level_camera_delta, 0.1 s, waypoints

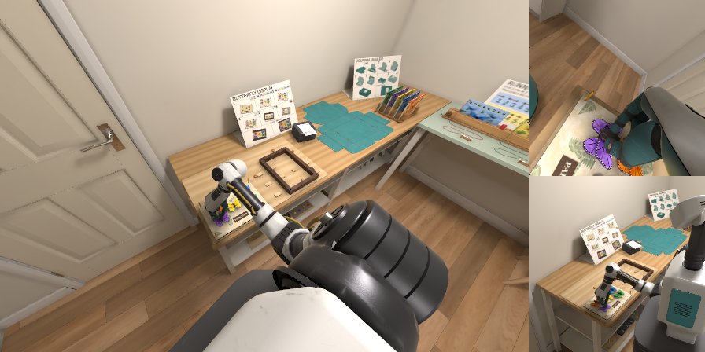R -183 677 376, 1 100 0, -83 0 -56, 1, tips 15 35 124, 16 58 125, 7 45 62, -10 43 55, -22 42 51. Base. Head -46 49. Camera 739, 0 75 66, 100 0 0

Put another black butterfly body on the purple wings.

R499506501499500502499t501509497i501492497m500500500r500499500l500500500 B500500500 E502500
